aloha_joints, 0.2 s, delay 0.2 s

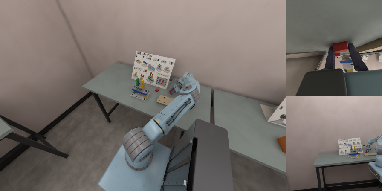R joints -62 -79 -129 50 -51 99 37, 35 -632 17, 52 27 -81, -44 90 1, 33. Torso joints 557. Camera -24 113 684, 31 -61 -73, -89 -45 0
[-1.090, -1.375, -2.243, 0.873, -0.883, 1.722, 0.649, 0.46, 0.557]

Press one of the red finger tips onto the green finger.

[-1.090, -1.375, -2.243, 0.873, -0.883, 1.722, 0.649, 0.00, 0.557]
